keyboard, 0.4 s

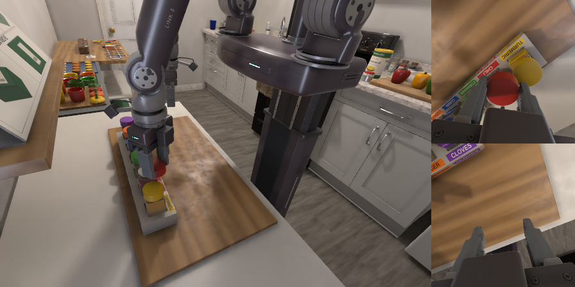R -149 333 761, 0 100 0, -22 0 97, 59. L -119 342 387, 0 100 -1, -41 0 -91, 46. Base. Camera 495, 4 57 82, 100 -7 0

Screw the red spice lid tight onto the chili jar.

R> w1 L> a30 f2 w18 q22 x6
